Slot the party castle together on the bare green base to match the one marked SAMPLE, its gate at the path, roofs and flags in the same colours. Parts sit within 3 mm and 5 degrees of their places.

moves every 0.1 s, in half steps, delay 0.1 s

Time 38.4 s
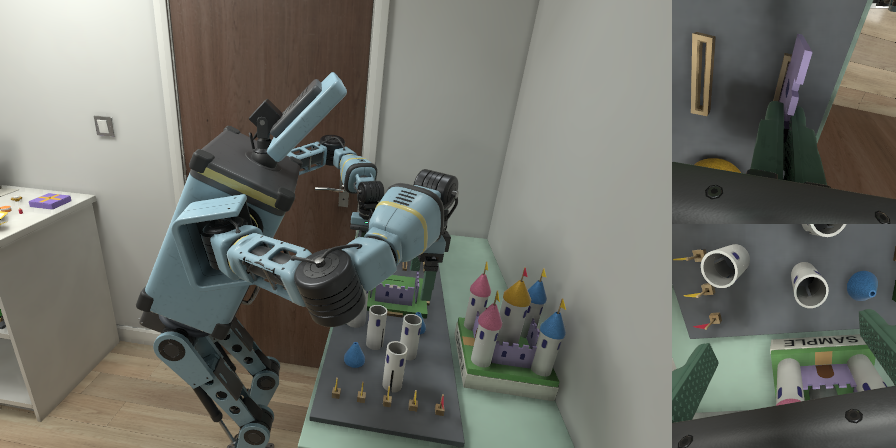C524 R551614447499600500498500600110e501585394 L533659575499600501401499515003e499588642

L511452482500522500500
L519452467500540500500
L528464455500552500500
L532474449500560500500e540482451
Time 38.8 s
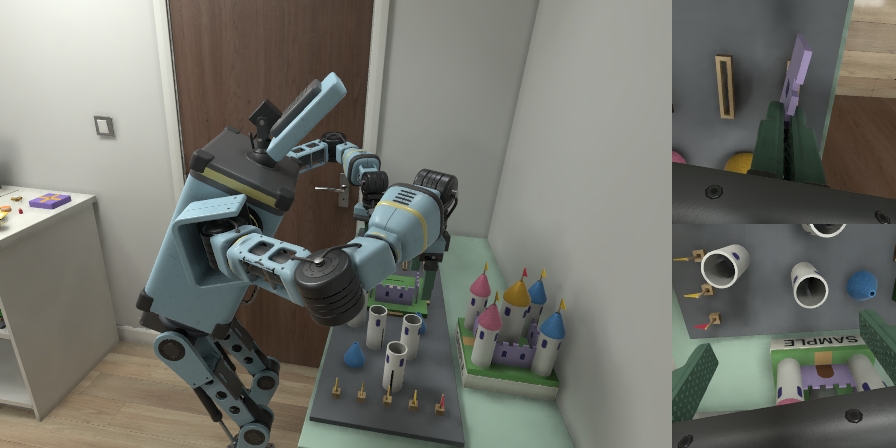C524 R551614447499600500498500600110e501585394 L537648568500600501409499541003e503584637

L530478447500564500500
L530478447500564500500
L530478447500562500500
L532480447500562500500
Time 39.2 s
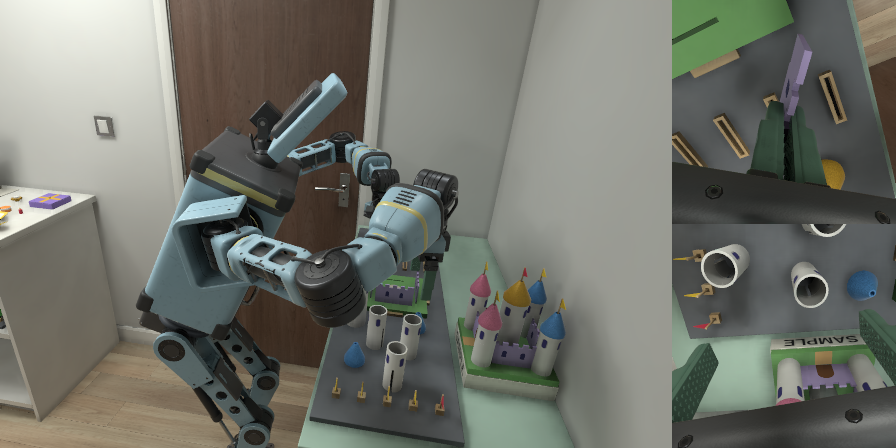C524 R551614447499600500498500600110e501585394 L543643556500600501439499579003e512581625

L532480447500564500500
L530478449500564500500e526488447
L530478447500564500500
L530486449500560500500
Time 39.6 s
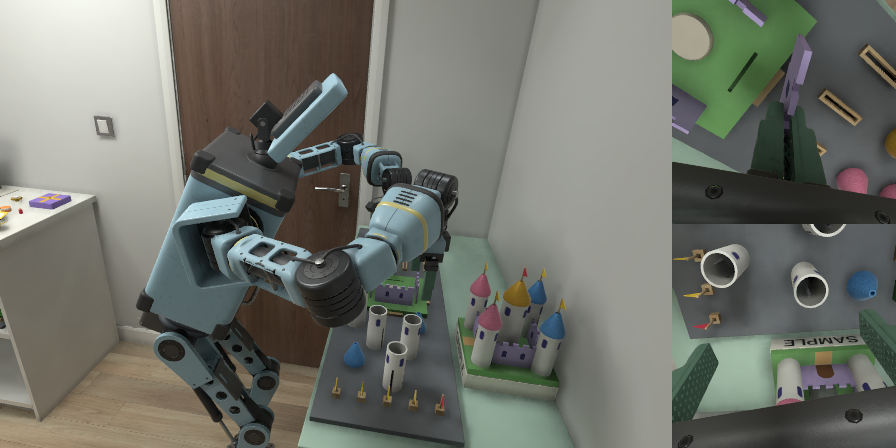C524 R551614447499600500498500600110e502585394 L550638544500600502483498599003e518580614

L525516457500552502500
L519544467500540500500
L511558482500524500500
L504554494498510500500
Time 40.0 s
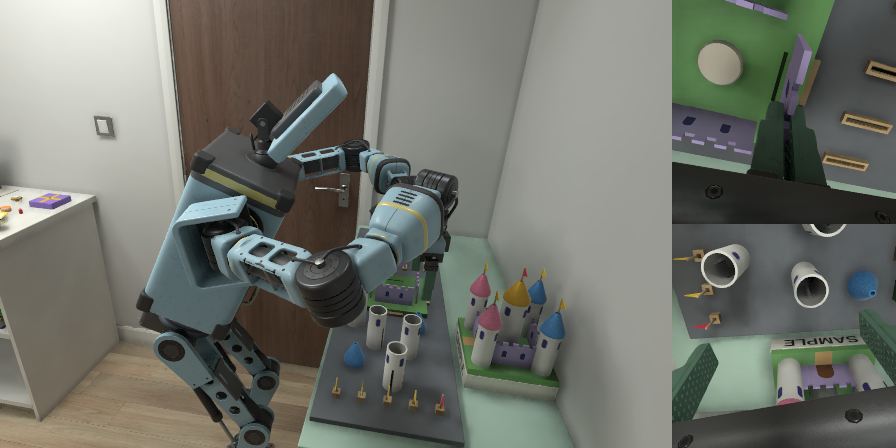C524 R551614447499600500498500600110e501585394 L554645537499600502514498599003e522585606

L500544500
L498530500
L498514500
L500504500
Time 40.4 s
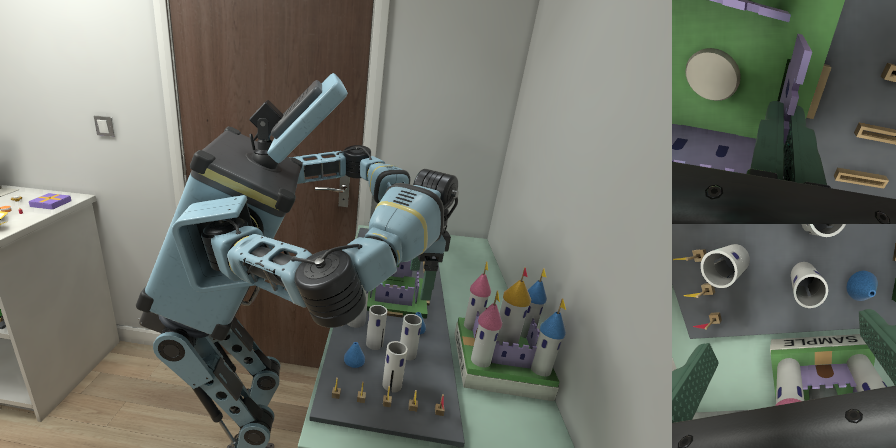C524 R551614447499600500498500600110e501585394 L554652537499600501515499599003e522589606

hold
hold
L502502500500500498500
L504506500498502498500
L504510500498502498500
